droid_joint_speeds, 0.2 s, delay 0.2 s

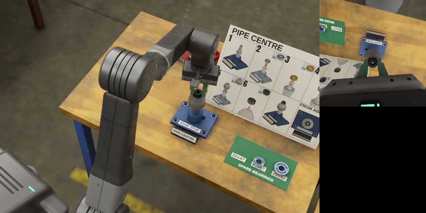R joints 0 32 77 0 70 166, 572 -63 164, 0 0 -100, -24 97 0, 26. Torso joints 425. Base. Camera -270 -323 1266, 54 25 -81, 44 -90 1

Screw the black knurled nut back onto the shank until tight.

[0.00, 0.00, 0.00, 0.00, 0.01, -0.57, 0.63, 0.000, 0.000, 0.000, 0.00]
